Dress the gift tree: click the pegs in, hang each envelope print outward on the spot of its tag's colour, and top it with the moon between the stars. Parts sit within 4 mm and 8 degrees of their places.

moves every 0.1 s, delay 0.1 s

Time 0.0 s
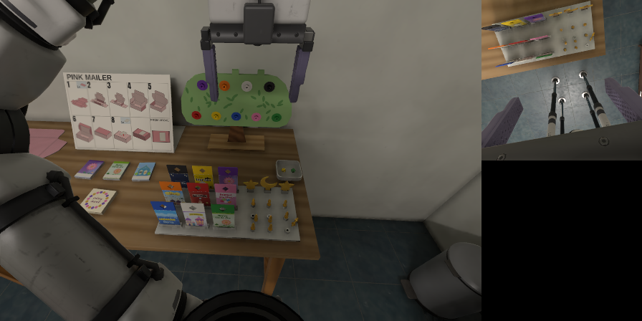C544 R505537327500600500600500497110e438522285

hold
R500506500
R501515500499500500460
R503528500496500500460
R507541500493500500460e495513509
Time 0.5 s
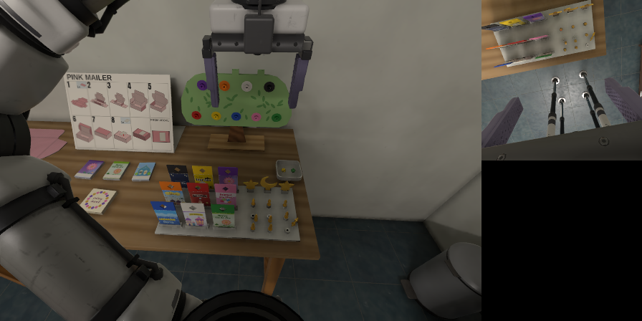C544 R505541327500600499600500497110e437523285

R510550499491501500460e496515512
R511554499490501500460e497517515
R512554499489500500465e499519519
R512554500489500500500e501520521
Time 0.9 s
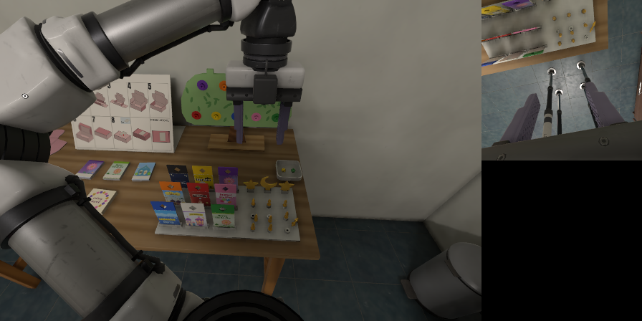C544 R509561327499599486600500496054e435529290

R512554499489501500500e502520521
R512554499489501500500
R512554499489500500500
R512554499490500500500
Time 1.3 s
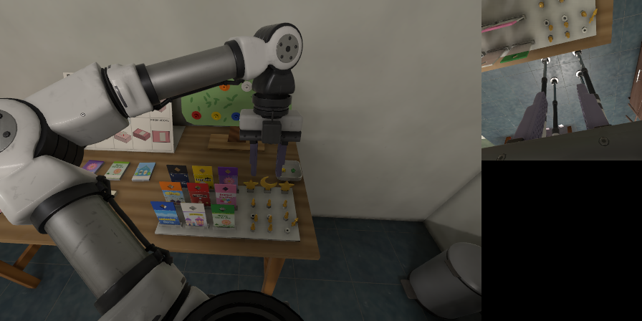C544 R514583326498596471600500495041e436538299

R512553499490500501500e508526524
R512553500490501500500e509526523
R511552500490501500500
R509551500491500500500
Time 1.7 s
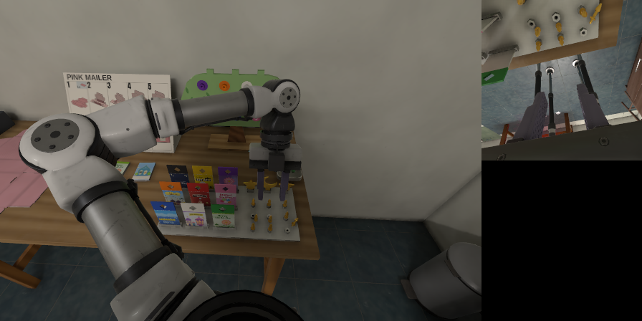C544 R519604326498590457600500495041e439548308

R506543499493500500500
R503532499
R501518500
R501508500
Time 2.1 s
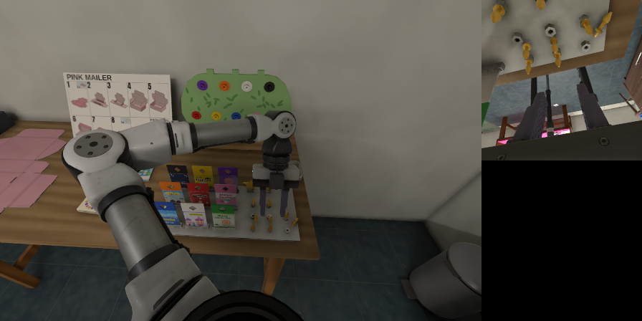C544 R521620325497586450600500494041e441560315

hold
hold
hold
R500509500500500500488
R500520499e501506502
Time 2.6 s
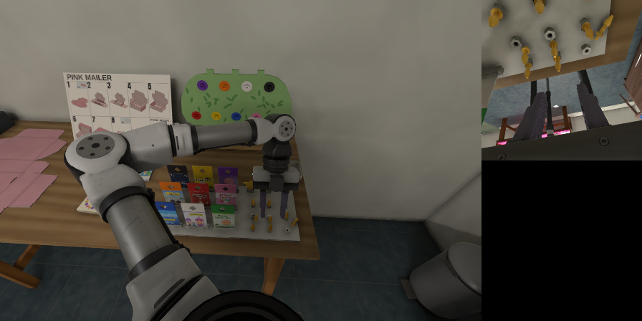C544 R521621325497587450600500494041e441561315

R500528498
R500528499500499501500
R501524499
R501519500
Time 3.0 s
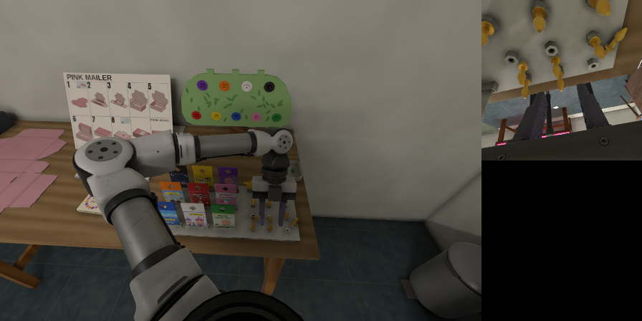C544 R521632325497586450600501495041e442565316

R500511500
hold
hold
R500500500500500500471
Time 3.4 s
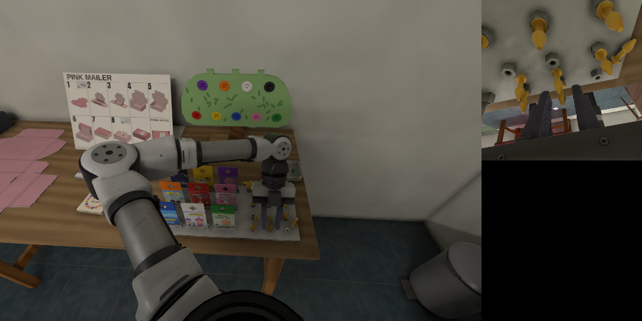C544 R521636325497586450600501495029e442567317

hold
hold
hold
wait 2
R500491500
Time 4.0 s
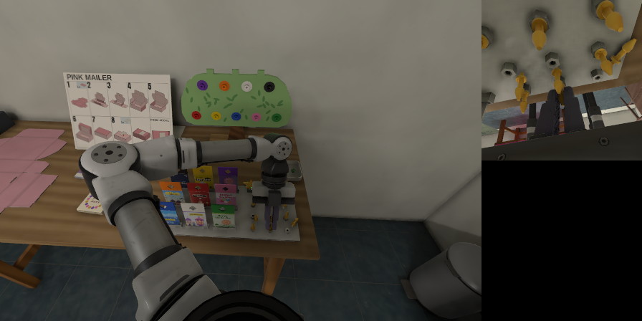C544 R521636325497586450600501495008e442567317

R500481501501500500500
R501470506506500499500
R502465513512500499500
R504466522517500499500
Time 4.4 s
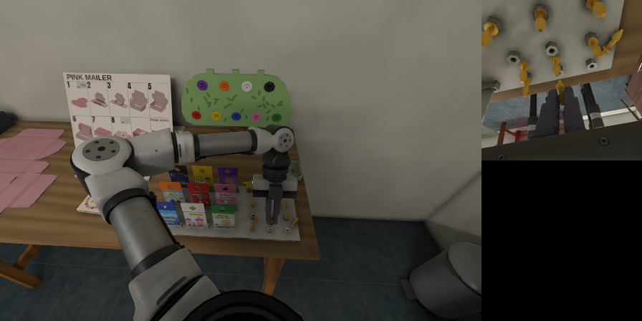C544 R521627326498589454600500495008e441564316

R504472528520500499500
R505478533521500499500
R505482535521500499500e504478495
R506486537521500499500
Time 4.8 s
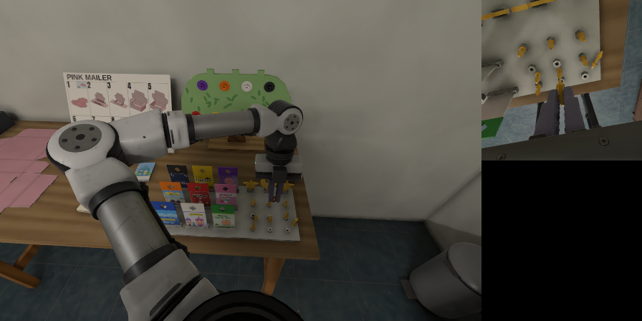C544 R523616338499598480600500495008e441554313

R506488538521500499500
R506490539521500499500
R506492539521500499500
R506494539522500499500
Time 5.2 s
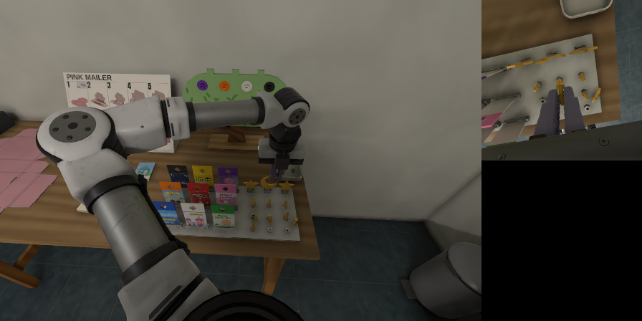C544 R526612353500600508600500495008e443547312

R506495540522500499500
R505495540522500499500e500509504
R505496540521500499500e499517507
R505498540521500499500e501515507
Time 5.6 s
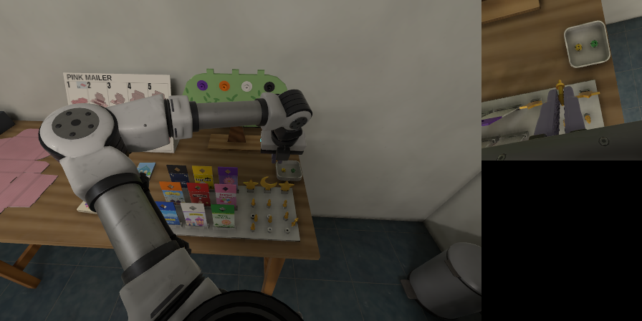C544 R528610369501593537600500495008e444546312

R506498540522500499500e503508506
R506499540522500499500
R506499540522500499500
R505501540521500499500
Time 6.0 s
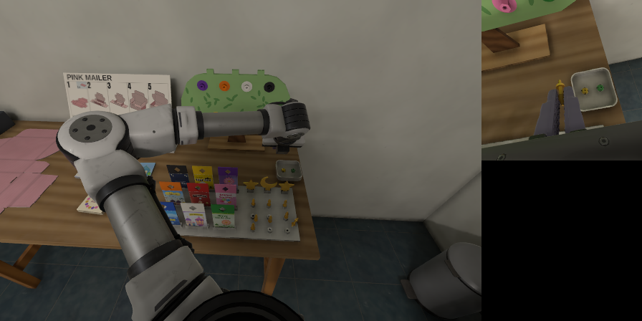C544 R530609385503579562600501495008e445551315

R505501540521499498500
R504501541521499498500
R505501540519500499500e510513511
R503501535513500500500
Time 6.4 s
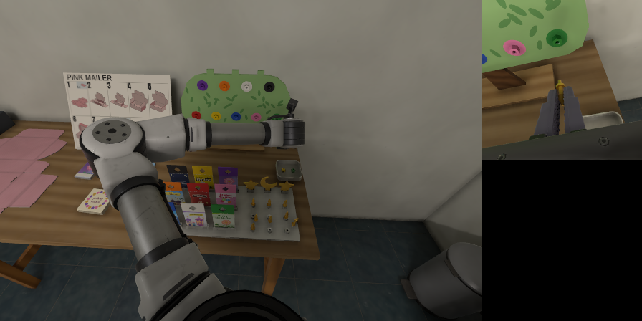C544 R532609401504558581600500496008e447556319

R502501528507500500500
R500501516
hold
R500501500
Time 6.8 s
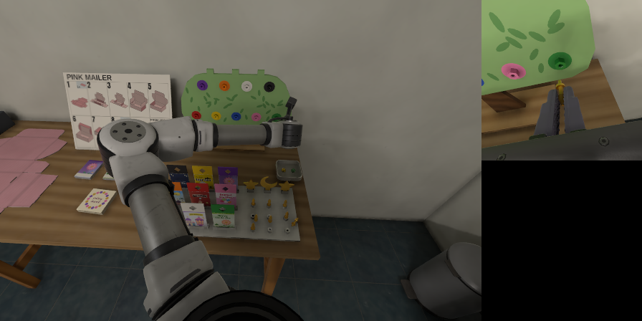C544 R533609410504550586600500495008e451559322

hold
hold
hold
R501500505500501500500
R502500511
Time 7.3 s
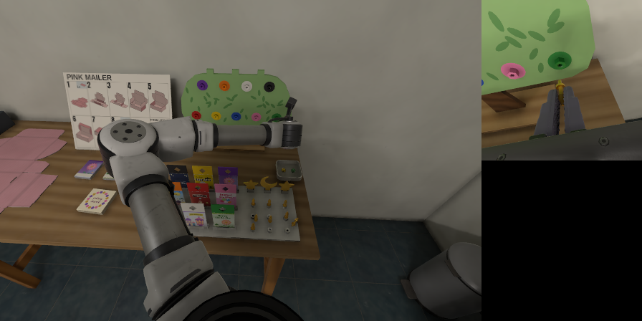C544 R533609410504551586600500495008e451559322

R503500514500501500500
R503500512500501500500
R502500508
hold
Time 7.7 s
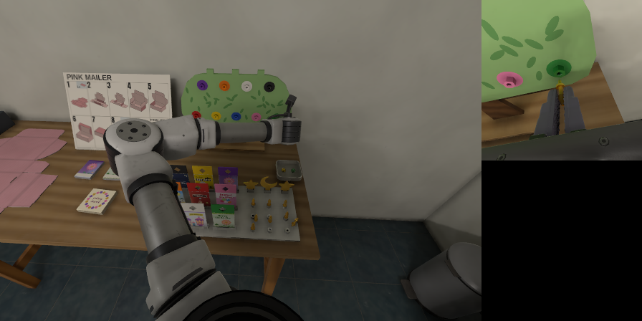C544 R534609415505551586600500494008e453560323

hold
hold
hold
R500500501
R500500503
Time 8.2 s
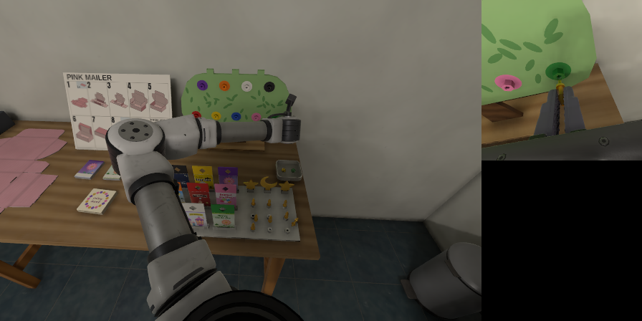C544 R534609416505550586600500494008e453560324

R500500505
R500500505
R501500506
R501500506
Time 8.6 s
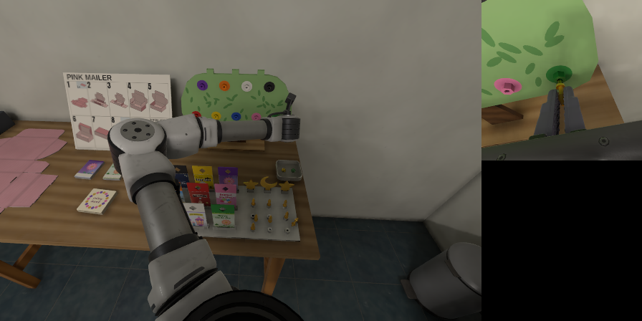C544 R534609418505550586600500494008e454560324

R500500507
R500500508
R501500509
R501500509
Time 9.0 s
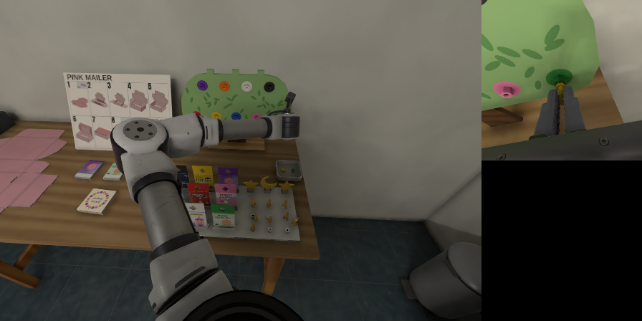C544 R535609419505551586600500494008e454560325

hold
R500500500
hold
hold
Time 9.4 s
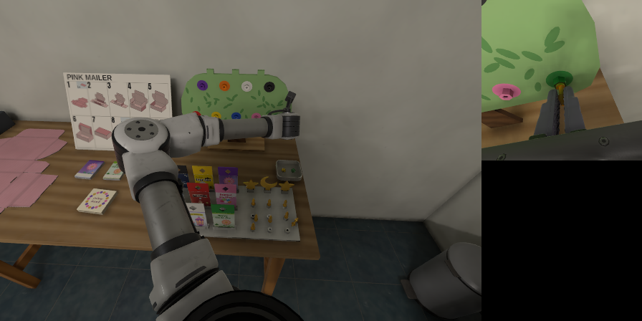C544 R535609420505551586600500494008e455560325

hold
hold
hold
R500500500
R500500499
hold
hold
hold
R500500499500500500520
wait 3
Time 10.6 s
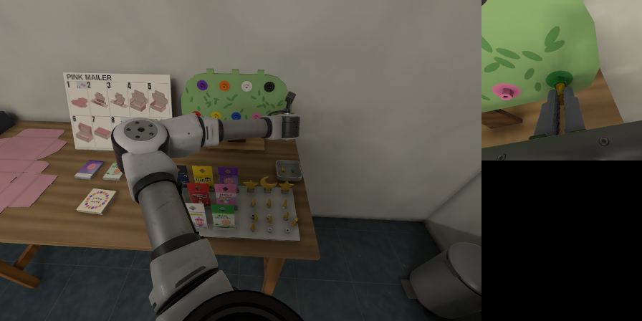C544 R535609420505550586600500494008e455560325

hold
hold
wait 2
R499500491
R499500482499500500500
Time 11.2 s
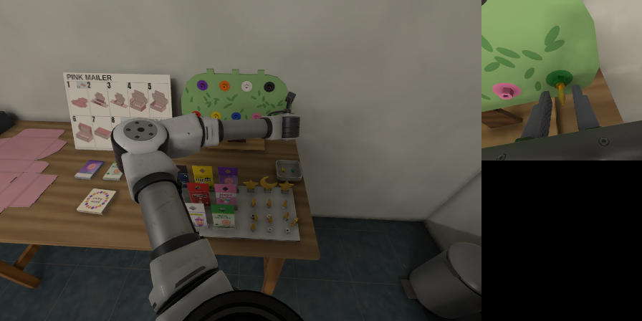C544 R535609419505550586600500494028e454560325

R499500470495500500500
R499500465491500500500
R499501462485500501500
R500502463481500501500
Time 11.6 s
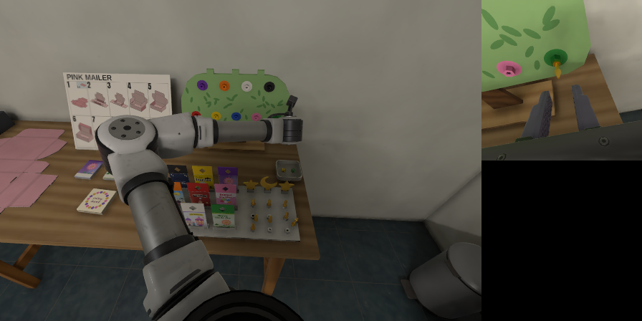C544 R534609407505557582600500494028e451557322

R501502463478501501500
R500502463478501501500
R500502463478500502500
R500502464478500502500
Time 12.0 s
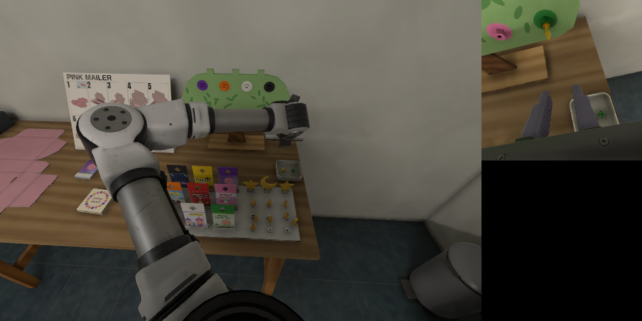C544 R534610393505578563600499493028e450550318

R501503464477500501500
R501503464477500501500
R501504464478500501500
R501504464478500501500
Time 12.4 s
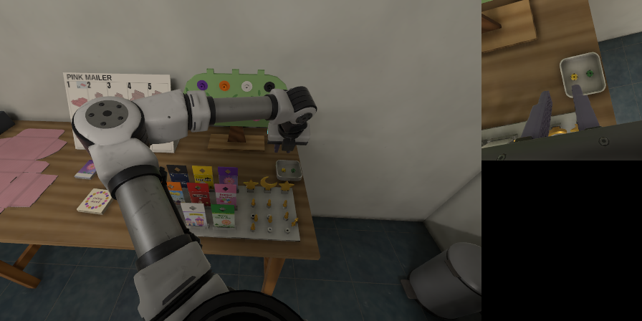C544 R534611379503593537600500494028e451547318

R500504464478500501500
R500504464478500501500
R501505464478500502500
R501506464478501502500
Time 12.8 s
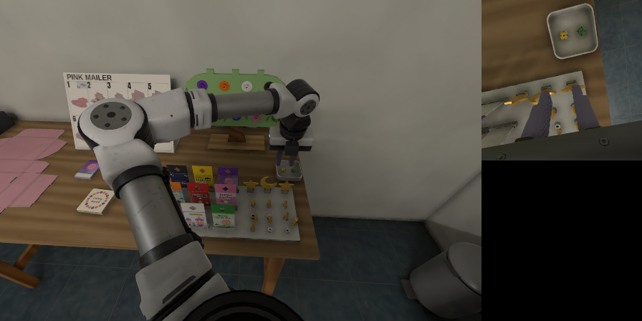C544 R534612364501600509600499494028e452548319

R501507464478500501500
R500507464478500501500
R500508465478500501500
R501510466478500502500
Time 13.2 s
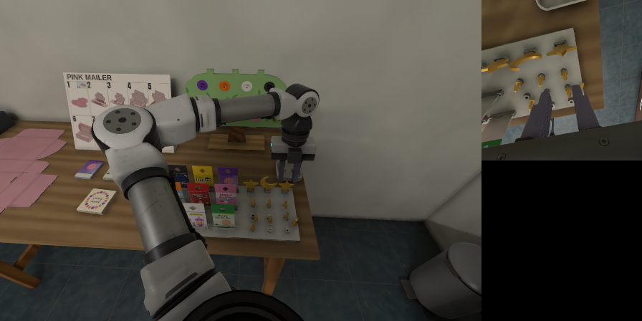C544 R534615350499598479600500494028e453552322

R500513466479500501500
R500516468480500501500
R500519477486500501500
R501520487493500501500
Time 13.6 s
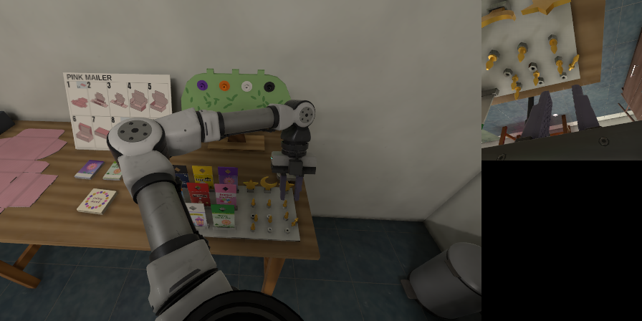C544 R534620337498588453600500494028e454560324

R501514494498500500500
hold
hold
hold
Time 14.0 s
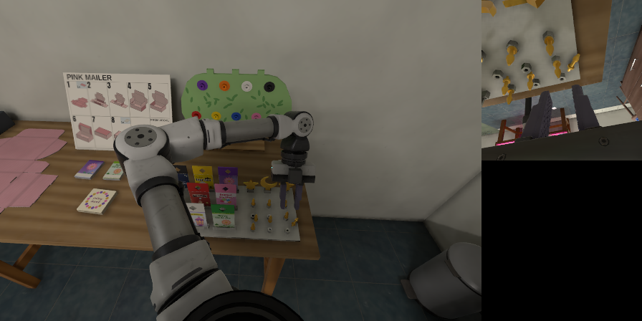C544 R534625335497587450600500494028e454564325

R499507501
R499515501500501500500
R499521500
R500521500
R500519500
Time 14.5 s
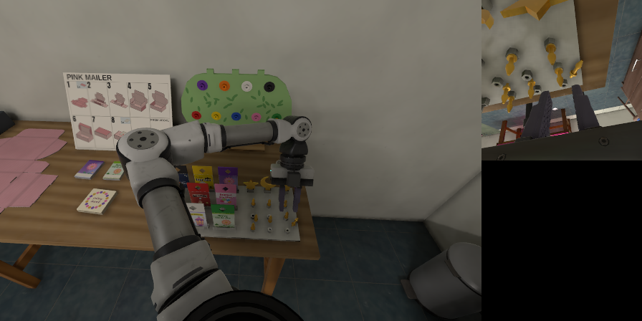C544 R534630335497587450600500493028e455567326

R501515500
R500509500
R500504500
hold
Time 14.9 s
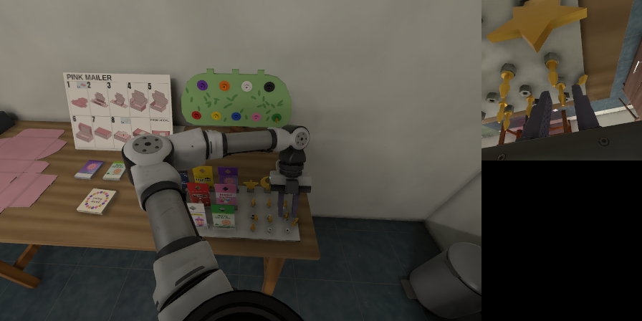C544 R534636335497587450600500493028e455570326

R500500500500500501472
hold
R500500500500500500500
hold
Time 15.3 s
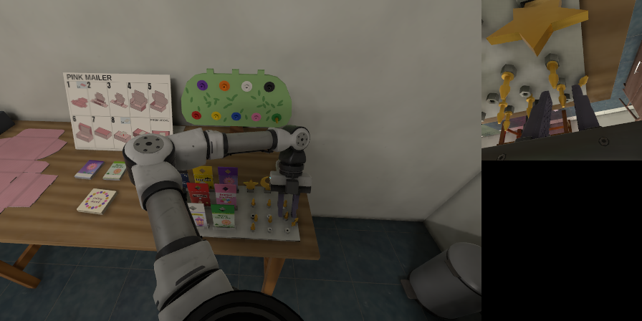C544 R534636335496587450600501493028e455570326

hold
hold
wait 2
R500491500
R500480501501500500500
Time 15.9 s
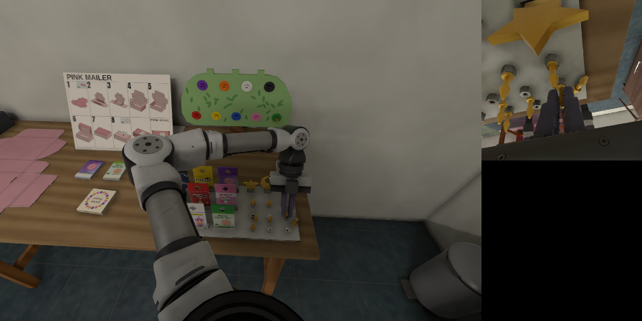C544 R534636335496587450600500493008e455570326

R498469506506500500500
R496466512512500499500
R493467521517500499500e490468488
R492472526520500499500
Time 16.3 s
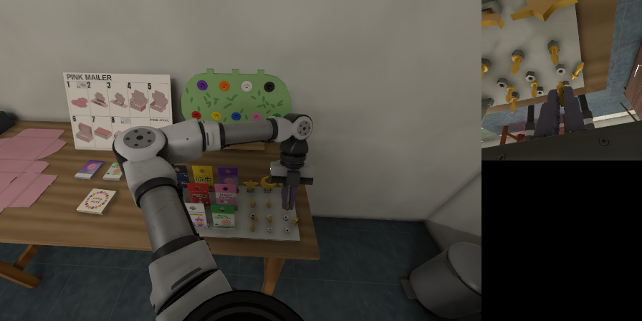C544 R533626337497590457600500493008e453563324

R491478531521500499500
R491483533521500499500
R490486535521500499500
R489488536521500499500
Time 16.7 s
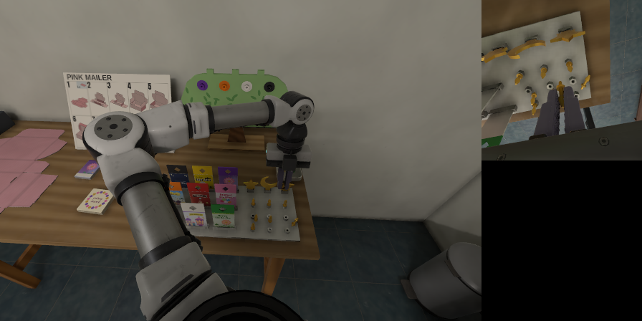C544 R530616349498599484600500493008e449553319

R489490537521500498500
R489491537521500498500
R490493537521500499500
R490494537521500499500
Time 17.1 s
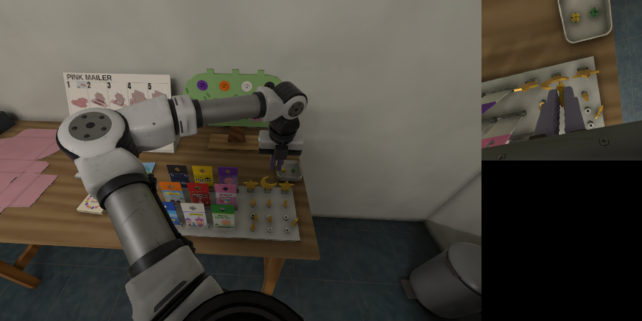C544 R526612363501599512600500493008e445550314

R490495538522499499500
R489496538522499498500
R490496538521500498500
R490497538521500499500
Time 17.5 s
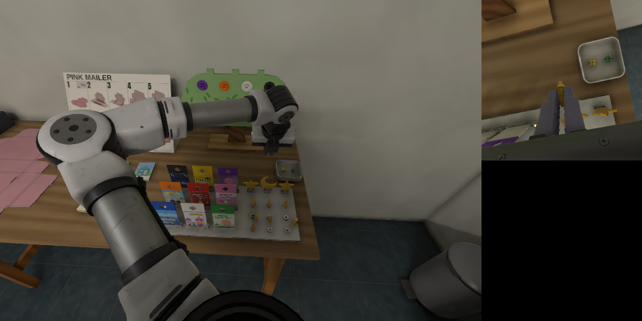C544 R522610378502592540600501494008e441549311

R491498538521500499500
R491499538522500499500
R491500538522500498500
R491500539522500498500
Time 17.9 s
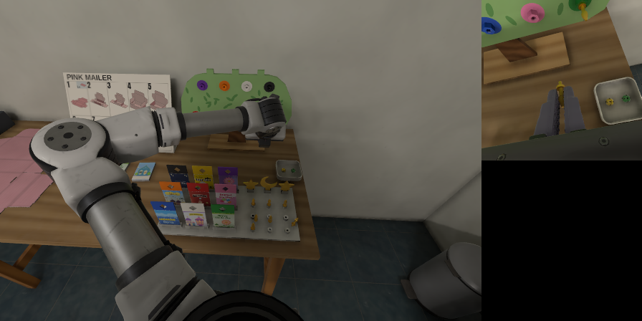C544 R518609393504576564600501493008e439552310

R492500540521500499500
R493500540519499499500
R496501534513499499500
R498501527507500499500
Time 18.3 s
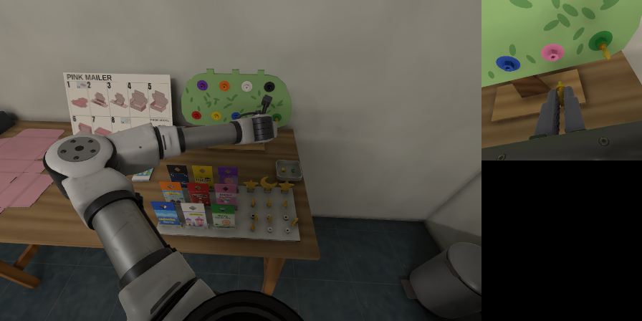C544 R515609409505556583600501493008e437560311

R499500516
hold
R500501500
hold
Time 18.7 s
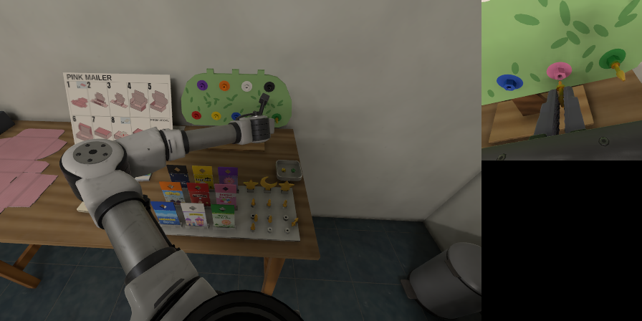C544 R515609416506550586600500493008e439563313

hold
hold
R500500501
R501500503500499500500
R502501504
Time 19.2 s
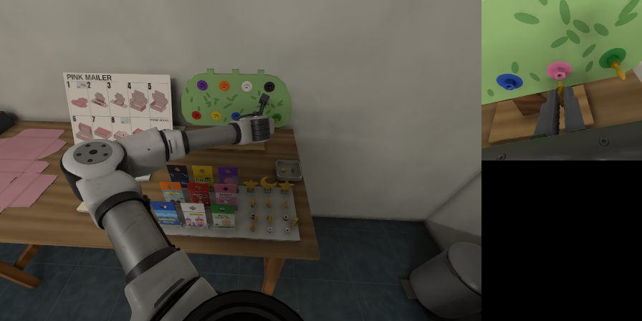C544 R515609417506550586600500493008e439564313

R501501505499499500500
R500501506
R501500506
R501500506
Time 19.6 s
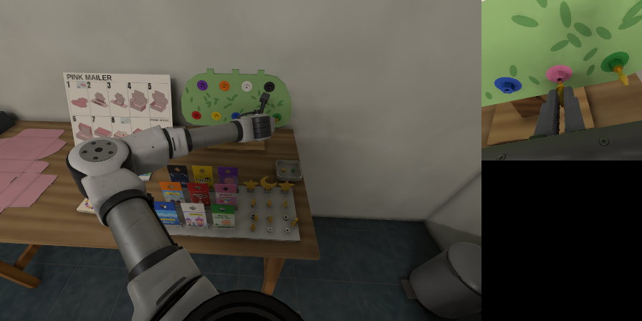C544 R515609419505551586600500495008e440564315

R500500506
R500500507
R500500508
R500500509
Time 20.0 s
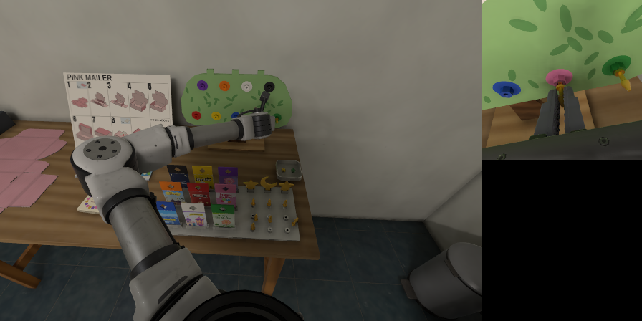C544 R515609421505551586600500495008e441564316

R500500508
hold
R500500500
hold
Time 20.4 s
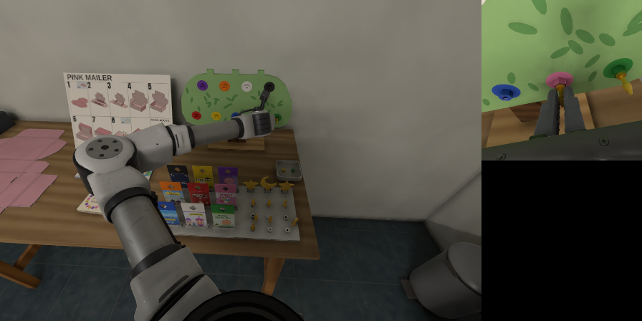C544 R515609422505552586600500495008e442564316

hold
R500500501
hold
hold
R500500500
R500500499
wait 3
R500500499500500500520
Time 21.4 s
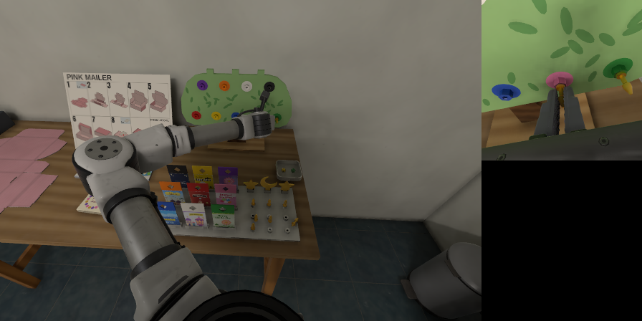C544 R515609421505551586600500495008e442564316

hold
hold
hold
hold
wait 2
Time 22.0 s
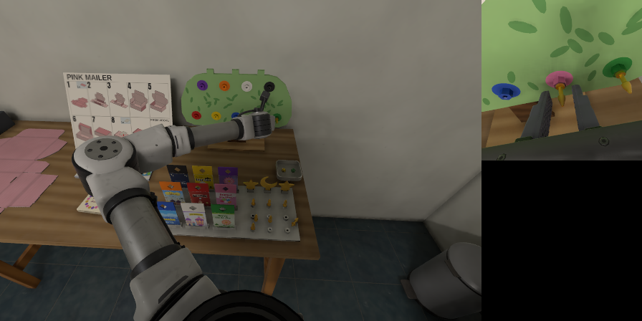C544 R515609421505551586600500495028e442564316

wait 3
R499500491
R499500482
R499500470496500500500
R501500464491500501500
R501500460485500501500
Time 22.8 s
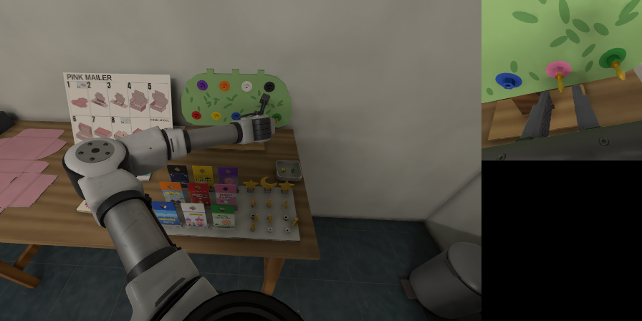C544 R515609415505552585600500494028e439563313

R503501461481500501500
R503501461479500501500
R504502461478501501500
R503502461478501501500
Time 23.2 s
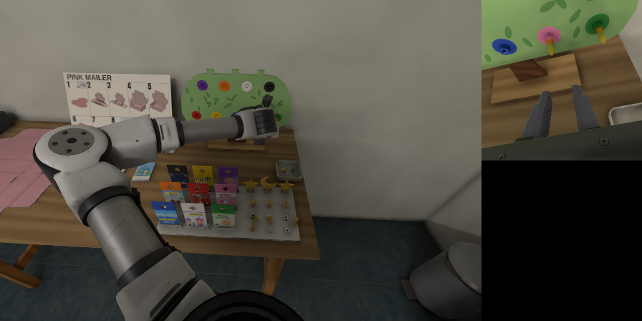C544 R516609399504570571600500495028e438553309

R503502462477500501500
R504502462477500501500
R504503462478500501500
R504503461478501501500
